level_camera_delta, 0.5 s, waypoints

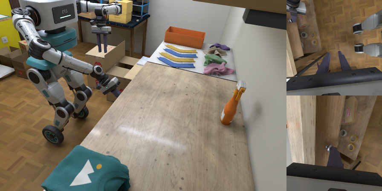R -48 714 910, 70 70 -16, -66 71 24, 0. L -247 539 1271, 6 98 -18, -94 11 33, 34. Base. Camera 1466, 5 58 81, 100 -9 0

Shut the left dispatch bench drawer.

R513499493499500499500 L501501500500500500500 B500500500
